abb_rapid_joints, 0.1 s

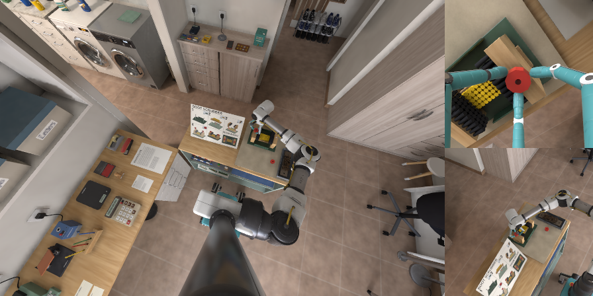R joints 75 19 -91 78 77 -82 38, 649 -47 130, 1 0 -100, 93 37 1, 36, tips 0 -25 198, 20 13 198, -21 12 198. Torso joints 506. Base. Camera 31 14 1185, 34 12 -93, 34 -94 0
MoveAbsJ [75.3,19.3,-90.7,78.1,76.9,-81.6,38.1], vmax, fine, tool0;
g_MoveTo 35.7;
Set_thumb [0.0,-24.6,198.1];
Set_index [20.0,12.9,198.1];
Set_middle [-21.3,11.7,198.3];
Set_torso [506.2];
Set_base [0.0,0.0,0.0];

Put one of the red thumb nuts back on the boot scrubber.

MoveAbsJ [76.7,19.4,-92.9,78.5,78.2,-80.3,-0.9], vmax, fine, tool0;
g_MoveTo 35.3;
Set_thumb [0.0,-23.7,197.9];
Set_index [20.2,12.9,198.0];
Set_middle [-20.1,11.2,198.1];
Set_base [0.0,-0.2,0.0];
